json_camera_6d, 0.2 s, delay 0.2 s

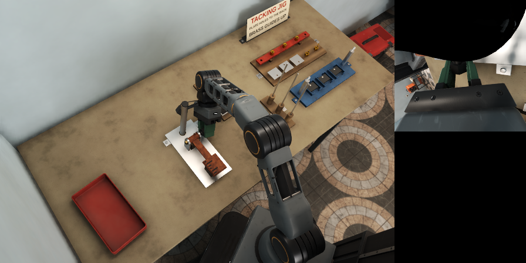R 32 1 1179, -3 91 42, -54 -36 76, 25. Base. Camera 1088, 8 -47 -88
{"arm": {"position": [0.032, 0.001, 1.179], "rotation": [-0.839, 0.206, -0.504, -0.544, -0.363, 0.757], "gripper": 0.025}, "base": [0.000, 0.000, 0.000]}

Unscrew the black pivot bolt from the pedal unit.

{"arm": {"position": [0.027, -0.002, 1.181], "rotation": [-0.669, 0.364, -0.649, -0.570, -0.811, 0.133], "gripper": 0.038}, "base": [0.000, 0.000, 0.000]}
